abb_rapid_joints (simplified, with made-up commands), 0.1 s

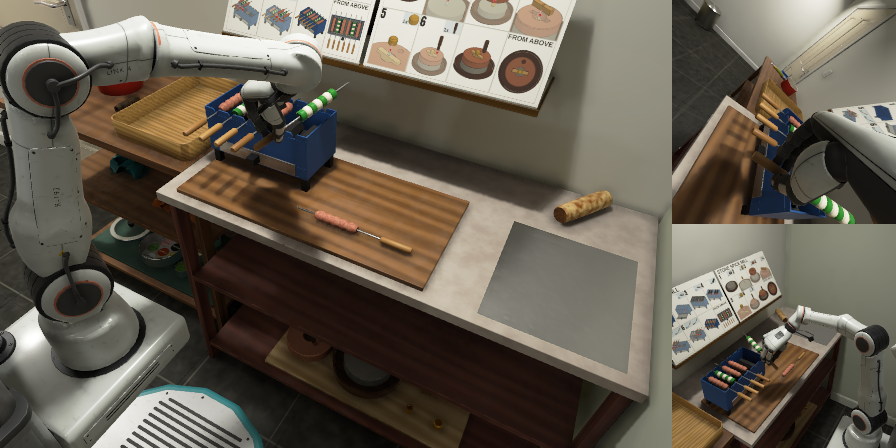R joints 24 7 101 26 82 -142, 600 -57 1078, 31 2 -95, 30 95 12, 10, tips 22 48 177, 33 79 178, 11 80 178, -14 61 79, -31 59 72. Torso joints 470. Base. Camera -221 -645 1678, 67 33 -66, 47 -88 3
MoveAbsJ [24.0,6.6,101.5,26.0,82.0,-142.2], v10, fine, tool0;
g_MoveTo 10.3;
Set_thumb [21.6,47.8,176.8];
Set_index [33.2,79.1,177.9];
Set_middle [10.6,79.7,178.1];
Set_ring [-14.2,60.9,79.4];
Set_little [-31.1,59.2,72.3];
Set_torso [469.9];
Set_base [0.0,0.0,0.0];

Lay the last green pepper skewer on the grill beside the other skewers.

MoveAbsJ [21.3,12.5,92.9,17.5,92.5,-143.1], v400, fine, tool0;
g_MoveTo 0.0;
Set_thumb [23.7,81.9,163.8];
Set_index [31.2,64.1,171.9];
Set_middle [7.6,61.7,168.1];
Set_ring [-14.4,61.3,79.0];
Set_little [-30.3,58.8,72.8];
Set_base [0.0,-0.1,0.0];
